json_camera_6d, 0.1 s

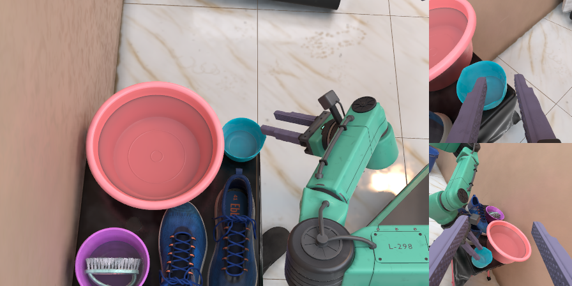R 313 -275 1009, -67 73 -14, -70 -69 -18, 80. L 116 -39 1221, -69 -19 70, 62 -64 45, 34. Camera 1558, 4 -39 -92
{"right": {"position": [0.313, -0.275, 1.009], "rotation": [0.230, 0.022, -0.973, -0.704, -0.686, -0.182], "gripper": 0.080}, "left": {"position": [0.116, -0.039, 1.221], "rotation": [-0.363, -0.743, -0.563, 0.623, -0.642, 0.446], "gripper": 0.034}}

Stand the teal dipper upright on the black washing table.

{"right": {"position": [0.314, -0.276, 1.009], "rotation": [0.230, 0.024, -0.973, -0.704, -0.687, -0.183], "gripper": 0.080}, "left": {"position": [0.132, -0.046, 1.181], "rotation": [-0.364, -0.743, -0.562, 0.623, -0.642, 0.446], "gripper": 0.074}}
